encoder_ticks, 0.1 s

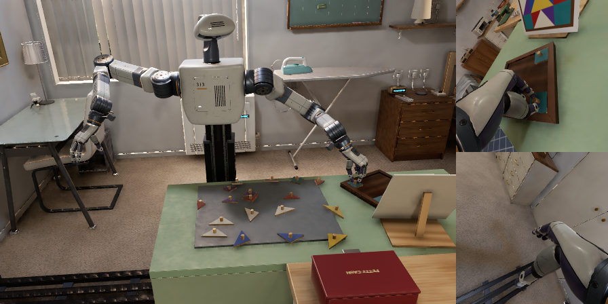R joints 66 119 -84 135 -130 55 -106, 320 -519 1021, 0 0 -100, 77 -64 0, 96, tips 15 -12 123, 21 106 124, 4 106 125, -13 107 122, -28 104 102. L joints -37 45 37 115 24 -73 55, 333 602 893, 1 2 -100, -55 -84 -3, 1, tips 15 -35 124, 16 -58 126, 7 -44 70, -10 -40 63, -21 -39 57. Torso joints 757. Base. Camera 1745 164 1684, -91 -6 -42, -4 100 -4
2804,3407,1090,3583,569,2674,840,96,15,-12,123,21,106,124,4,106,125,-13,107,122,-28,104,102,1623,2566,2466,3356,2321,1223,2679,1,15,-35,124,16,-58,126,7,-44,70,-10,-40,63,-21,-39,57,757,0,0,2048

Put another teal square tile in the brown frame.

2804,3407,1090,3583,569,2674,840,96,15,-12,123,21,106,124,4,106,125,-13,107,122,-28,104,102,1623,2565,2464,3354,2321,1224,2679,0,15,-39,123,17,-54,125,7,-44,71,-10,-41,63,-21,-39,57,757,0,0,2048
